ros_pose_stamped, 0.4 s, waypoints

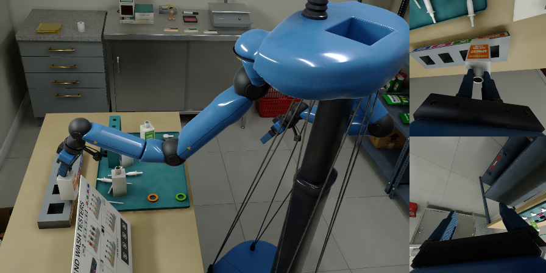R 211 -215 129, 52 0 -85, 0 100 0, 94. L 558 620 197, 36 17 -92, -46 89 -1, 23. Base. Camera -500 1137 1160, 51 -63 -58, -74 -67 7
right_pose: {position: {x: 0.2112, y: -0.2148, z: 0.1288}, orientation: {x: 0.000, y: 0.963, z: -0.001, w: 0.271}}
right_gripper: {position: 0.0940}
left_pose: {position: {x: 0.5575, y: 0.6196, z: 0.1968}, orientation: {x: -0.235, y: 0.951, z: 0.043, w: 0.198}}
left_gripper: {position: 0.0228}
base: {forward: 0.0000, left: 0.0000, turn_left: 0.000}

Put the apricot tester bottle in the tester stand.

right_pose: {position: {x: 0.2109, y: -0.2151, z: 0.1287}, orientation: {x: 0.000, y: 0.963, z: -0.001, w: 0.271}}
left_pose: {position: {x: 0.5633, y: 0.6776, z: 0.1835}, orientation: {x: -0.287, y: 0.935, z: 0.062, w: 0.199}}
left_gripper: {position: 0.0010}
base: {forward: 0.0000, left: 0.0001, turn_left: 0.000}
